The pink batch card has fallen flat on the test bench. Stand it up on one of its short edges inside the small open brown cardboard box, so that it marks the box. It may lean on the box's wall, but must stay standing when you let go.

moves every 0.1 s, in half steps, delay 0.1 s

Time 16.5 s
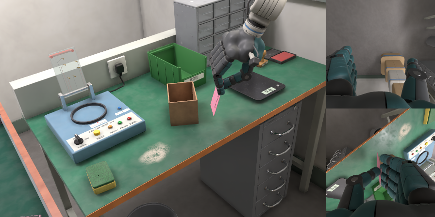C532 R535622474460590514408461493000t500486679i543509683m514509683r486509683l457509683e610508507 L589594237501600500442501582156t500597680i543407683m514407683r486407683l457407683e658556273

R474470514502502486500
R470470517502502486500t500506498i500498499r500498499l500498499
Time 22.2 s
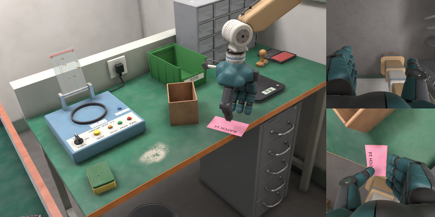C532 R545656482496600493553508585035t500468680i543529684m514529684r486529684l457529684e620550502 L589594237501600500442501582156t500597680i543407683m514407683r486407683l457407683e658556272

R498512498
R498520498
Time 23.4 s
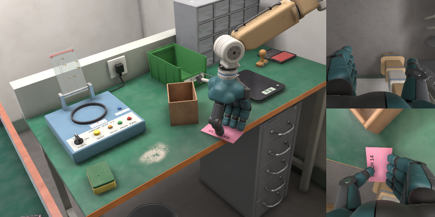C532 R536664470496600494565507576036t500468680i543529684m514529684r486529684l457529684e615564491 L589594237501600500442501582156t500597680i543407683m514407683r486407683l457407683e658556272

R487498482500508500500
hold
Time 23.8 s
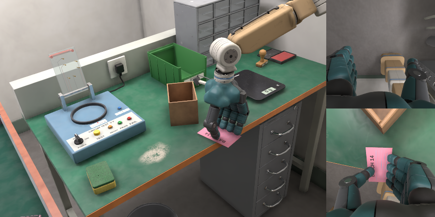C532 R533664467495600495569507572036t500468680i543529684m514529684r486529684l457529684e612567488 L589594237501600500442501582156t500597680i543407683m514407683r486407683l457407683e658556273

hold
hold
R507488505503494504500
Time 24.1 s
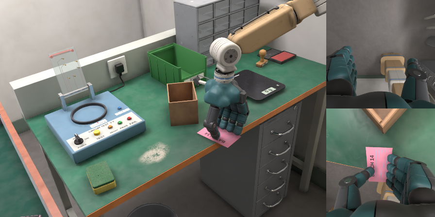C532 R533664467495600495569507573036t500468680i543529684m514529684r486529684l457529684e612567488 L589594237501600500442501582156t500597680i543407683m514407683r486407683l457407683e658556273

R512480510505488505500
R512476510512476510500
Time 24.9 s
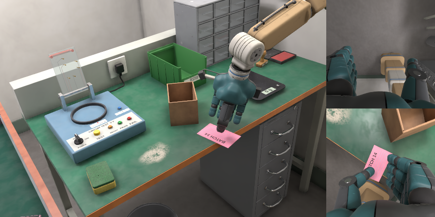C532 R535655468476596515528492596036t500468680i543529684m514529684r486529684l457529684e621565494 L589594237501600500442501582156t500597680i543407683m514407683r486407683l457407683e658556272

R511484478540454508500
R515488476541456506500
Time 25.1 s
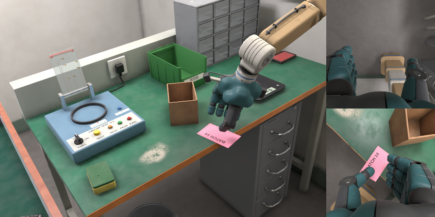C532 R535653466469592523511479597036t500468680i543529684m514529684r486529684l457529684e625569492 L589594237501600500442501582156t500597680i543407683m514407683r486407683l457407683e658556272

R516494471543456504500
R520500469545458502500
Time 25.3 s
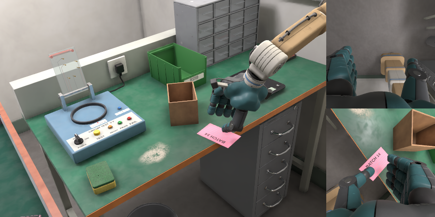C532 R536652464464588529499468595036t500468680i543529684m514529684r486529684l457529684e629575488 L589594237501600500442501582156t500597680i543407683m514407683r486407683l457407683e658556273

R521508467549460501500
R523518466550464499500
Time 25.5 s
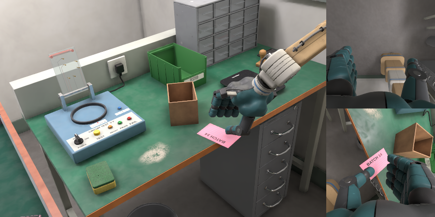C532 R538652461457583537484453587036t500468680i543529684m514529684r486529684l457529684e635583481 L589594237501600500442501582156t500597680i543407683m514407683r486407683l457407683e658556273

R525530466548468497500
R522544469544472496500
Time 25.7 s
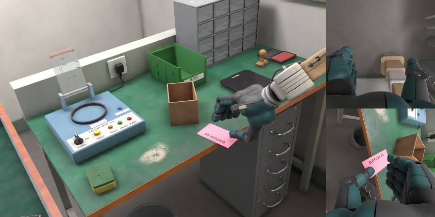C532 R540654457450573547470435569036t500468680i543529684m514529684r486529684l457529684e642590471 L589594237501600500442501582156t500597680i543407683m514407683r486407683l457407683e658556273

R518554473540476496500
R514554482526484496500
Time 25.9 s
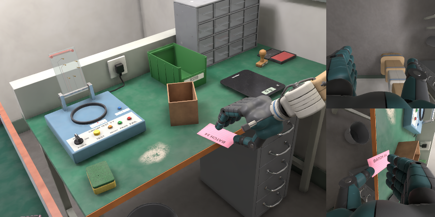C532 R542658454446565553462425554036t500468680i543529684m514529684r486529684l457529684e648596461 L589594237501600500442501582156t500597680i543407683m514407683r486407683l457407683e658556273

R509546493510494499500
R504526497
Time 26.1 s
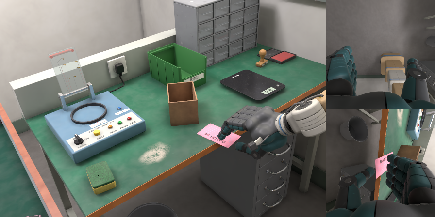C532 R543664452443560556457420542036t500468680i543529684m514529684r486529684l457529684e650598454 L589594237501600500442501582156t500597680i543407683m514407683r486407683l457407683e658556273

hold
hold
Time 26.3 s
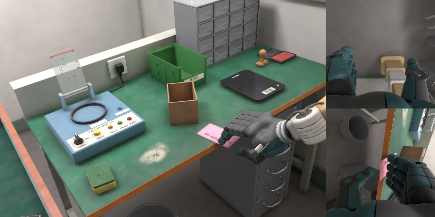C532 R543668452443559557457419541036t500468680i543529684m514529684r486529684l457529684e650599452 L589594237501600500442501582156t500597680i543407683m514407683r486407683l457407683e658556273

R504496501
hold
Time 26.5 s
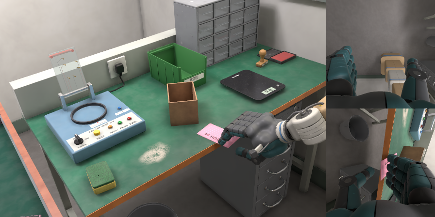C532 R543668451443560557457420541036t500468680i543529684m514529684r486529684l457529684e650599452 L589594237501600500442501582156t500597680i543407683m514407683r486407683l457407683e658556273

hold
R495498507
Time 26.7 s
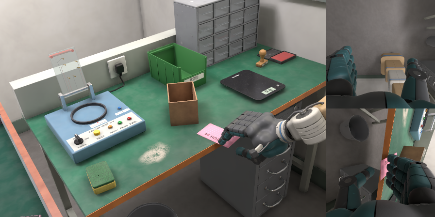C532 R543668452443560556457420541036t500468680i543529684m514529684r486529684l457529684e650599452 L589594237501600500442501582156t500597680i543407683m514407683r486407683l457407683e658556273

R488500516500498500500t500503500i500497500m500497500r500497500l500497500
R485500520t500505500i500495500m500495500r500495500l500495500
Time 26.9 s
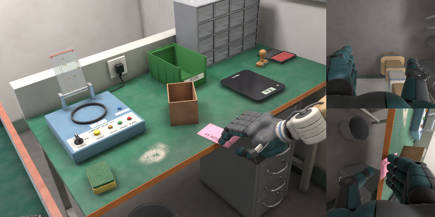C532 R543668452443560557457420541036t500468680i543529684m514529684r486529684l457529684e649599453 L589594237501600500442501582156t500597680i543407683m514407683r486407683l457407683e658556273

R485500520500498502500i500495500m500495500r500495500l500495500
R484494516t500505500i500495500m500495500r500495500l500495500
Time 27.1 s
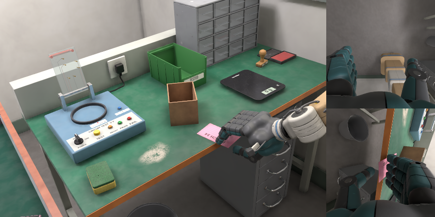C532 R541668455443560556457420541032t500469680i543527684m514527684r486527684l457527684e648598454 L589594237501600500442501582156t500597680i543407683m514407683r486407683l457407683e658556273

R488484512500498502500t500505500i500495500m500495500r500495500l500495500
R495470505t500505500i500495500m500495500r500495500l500495500
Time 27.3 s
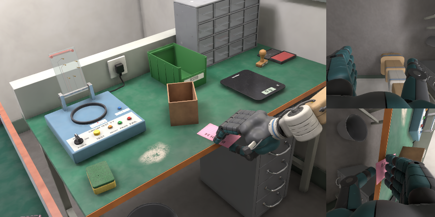C532 R539668457442559556457419541026t500472680i543524684m514524684r486524684l457524684e646598456 L589594237501600500442501582156t500597680i543407683m514407683r486407683l457407683e658556273

R504460499t500505500i500495500m500495500r500495500l500495500
R506458499t500505500i500495500m500495500r500495500l500495500
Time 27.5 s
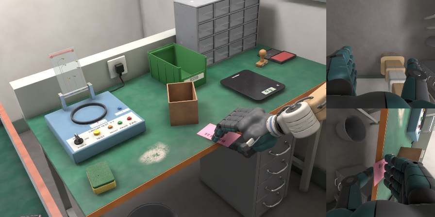C532 R538666457441559555457419540021t500474680i543521684m514521684r486521684l457521684e646597458 L589594237501600500442501582156t500597680i543407683m514407683r486407683l457407683e658556273

R502458502t500505500i500495500m500495500r500495500l500495500
R497458505t500505500i500495500m500495500r500495500l500495500
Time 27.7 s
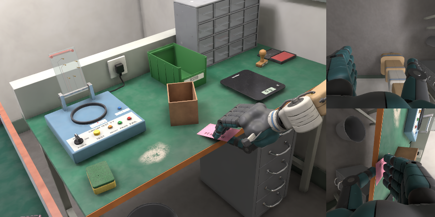C532 R538661457441559555457419540016t500477680i543518684m514518684r486518684l457518684e647596459 L589594237501600500442501582156t500597680i543407683m514407683r486407683l457407683e658556273

R495460505500500500500t500505500i500495500m500495500r500495500l500495500
R495466505t500505500i500495500m500495500r500495500l500495500
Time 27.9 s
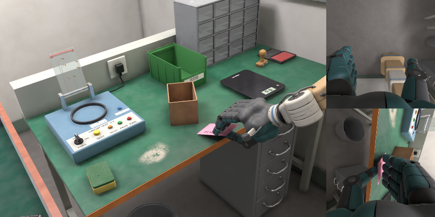C532 R538657458441559555457419540010t500479680i543515684m514515684r486515684l457515684e647596461 L589594237501600500442501582156t500597680i543407683m514407683r486407683l457407683e658556273

R497474505t500505500i500495500m500495500r500495500l500495500
R499484504t500505500i500495500m500495500r500495500l500495500
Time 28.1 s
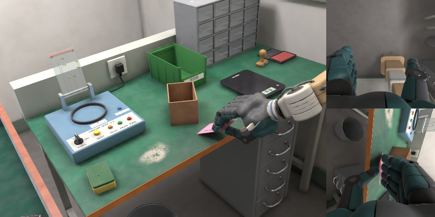C532 R537653458441559555457419540005t500482680i543512684m514512684r486512684l457512684e646595463 L589594237501600500442501582156t500597680i543407683m514407683r486407683l457407683e658556273

Rt500505500
Rt500502499i500499499m500499499r500499499l500499499
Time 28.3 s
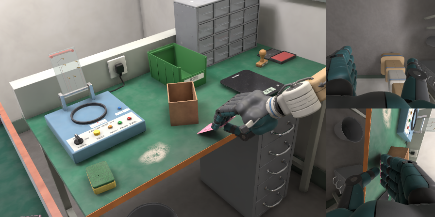C532 R537652458441559555457419540001t500484680i543510684m514510684r486510684l457510684e646594464 L589594237501600500442501582156t500597680i543407683m514407683r486407683l457407683e658556273

Rt500506497i500498498m500498498r500498498l500498498
Rt500509495i500497498m500497498r500497498l500497498
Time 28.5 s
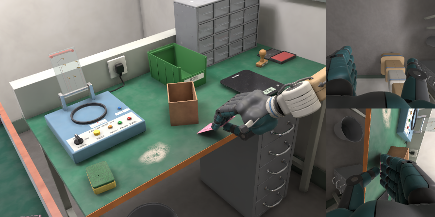C532 R537652459441559555457419540000t500484681i543509684m514509684r486509684l457509684e646594464 L589594237501600500442501582156t500597680i543407683m514407683r486407683l457407683e658556273

Rt500509495i500496498
R502484500t500509496m500496498r500496498l500496498
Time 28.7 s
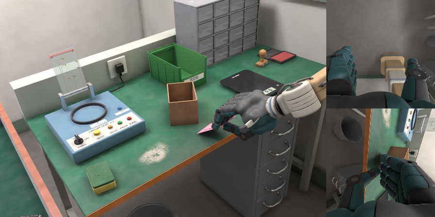C532 R537652459441559555457419540000t500485680i543509683m514509683r486509683l457509683e646594464 L589594237501600500442501582156t500597680i543407683m514407683r486407683l457407683e658556273

R502462500
R501440504500498498500m500496499r500496499l500496499
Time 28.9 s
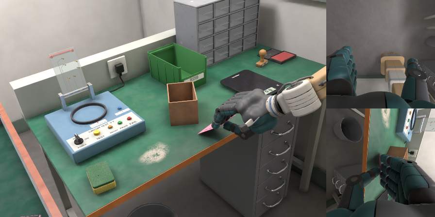C532 R537650459441559555457419540000t500486679i543509683m514509683r486509683l457509683e645594465 L589594237501600500442501582156t500597680i543407683m514407683r486407683l457407683e658556273

R496428511499496492500
R490428516498492486500
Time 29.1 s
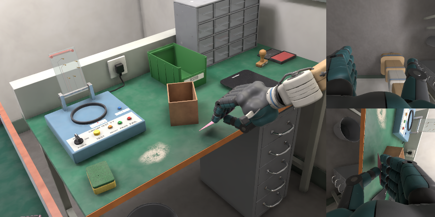C532 R536643459441560554455420540000t500486679i543509683m514509683r486509683l457509683e645592468 L589594237501600500442501582156t500597680i543407683m514407683r486407683l457407683e658556273

R486434518497490482500
R486444518497490482500
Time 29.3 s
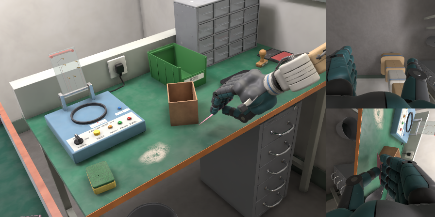C532 R535636461443564552450423539000t500486679i543509683m514509683r486509683l457509683e640588475 L589594237501600500442501582156t500597680i543407683m514407683r486407683l457407683e658556273

R486448518497490482500
R486454518497488482500
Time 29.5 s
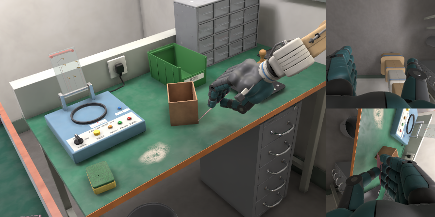C532 R533631463445568549443427538000t500486679i543509683m514509683r486509683l457509683e634581483 L589594237501600500443501582156t500597680i543407683m514407683r486407683l457407683e658556273

R487458520497488482500
R487460522497488480500
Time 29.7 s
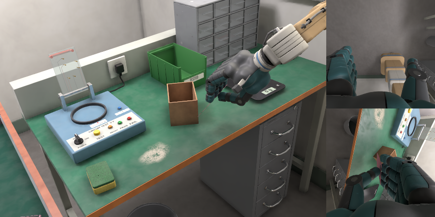C532 R532626465448572546436432535000t500486679i543509683m514509683r486509683l457509683e628572490 L589594237501600500442501582156t500597680i543407683m514407683r486407683l457407683e658556273

R485462522495488481500
R485466522495488482500
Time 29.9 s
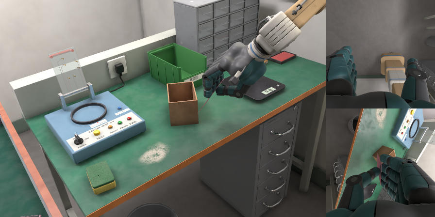C532 R530622467451576542430437533000t500486679i543509683m514509683r486509683l457509683e622562496 L589594237501600500442501582156t500597680i543407683m514407683r486407683l457407683e658556273

R485468522495486482500
R483468525495486481500
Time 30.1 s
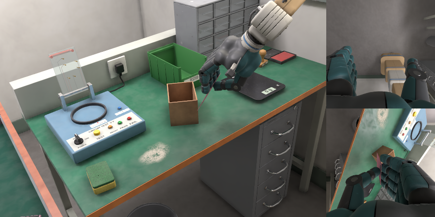C532 R528620470454580539424442530000t500486679i543509683m514509683r486509683l457509683e617551501 L589594237501600500442501582156t500597680i543407683m514407683r486407683l457407683e658556273

R484468527493486481500
R484468527493484481500
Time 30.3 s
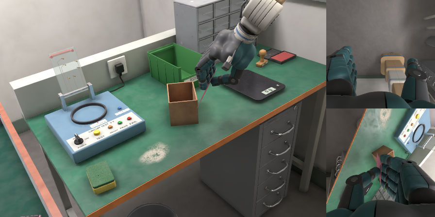C532 R526617472459584535419449527000t500486679i543509683m514509683r486509683l457509683e612539504 L589594237501600500442501582156t500597680i543407683m514407683r486407683l457407683e658556273

R484472527493482481500
R482474529491484483500
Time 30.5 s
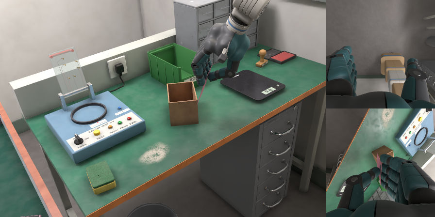C532 R524614475463588530413455523000t500486679i543509683m514509683r486509683l457509683e608526505 L589594237501600500442501582156t500597680i543407683m514407683r486407683l457407683e658556272

R482474529491484483500
R484476529494484485500
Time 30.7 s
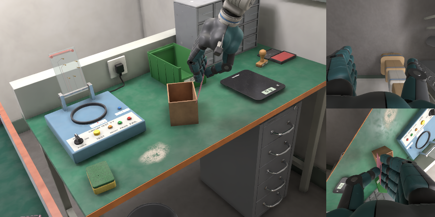C532 R521612478467591525409462519000t500486679i543509683m514509683r486509683l457509683e605516504 L589594237501600500442501582156t500597680i543407683m514407683r486407683l457407683e658556272

R486480528494484487500
R488482526492486487500
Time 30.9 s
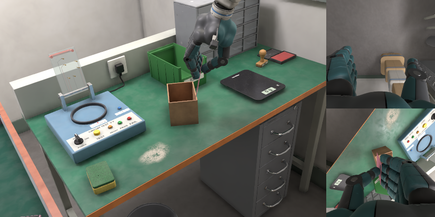C532 R519611481471593521406468513000t500486679i543509683m514509683r486509683l457509683e603510503 L589594237501600500442501582156t500597680i543407683m514407683r486407683l457407683e658556272

R490482526492488489500
R490484526492486489500
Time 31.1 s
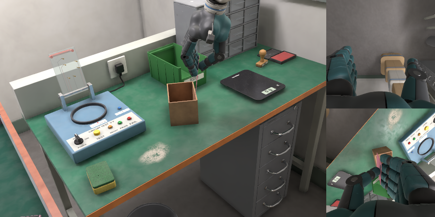C532 R517609484475595517404473509000t500486679i543509683m514509683r486509683l457509683e603508502 L589594237501600500442501582156t500597680i543407683m514407683r486407683l457407683e658556272

R490488526494486489500
R488490528495486491500
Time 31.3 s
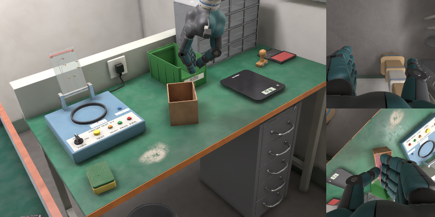C532 R515608486478597513403478505000t500486679i543509683m514509683r486509683l457509683e602508502 L589594237501600500442501582156t500597680i543407683m514407683r486407683l457407683e658556272

R486490530493486491500
R485494535495490493500
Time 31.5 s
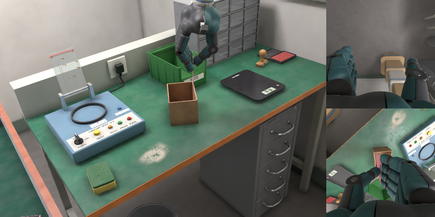C532 R513608490482598509402481500000t500486679i543509683m514509683r486509683l457509683e602512502 L589594237501600500442501582156t500597680i543407683m514407683r486407683l457407683e659556272

R482500543497494494500
R482506545498496498500
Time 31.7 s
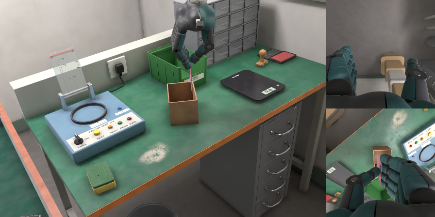C532 R511608492484598507401484497000t500486679i543509683m514509683r486509683l457509683e601517501 L589594237501600500442501582156t500597680i543407683m514407683r486407683l457407683e659556272

R489510534500498500500
R497506521
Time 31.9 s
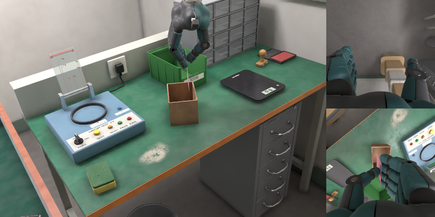C532 R508609498485599505401486496000t500486679i543509683m514509683r486509683l457509683e600522500 L589594237501600500442501582156t500597680i543407683m514407683r486407683l457407683e659556272

R501500508
hold
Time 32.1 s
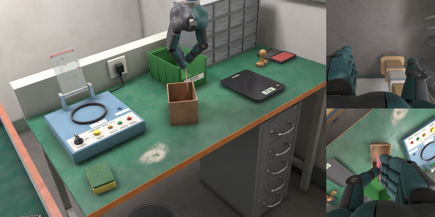C532 R508611500486599506401486496000t500486679i543509683m514509683r486509683l457509683e599525499 L589594237501600500442501582156t500597680i543407683m514407683r486407683l457407683e659556272

hold
hold
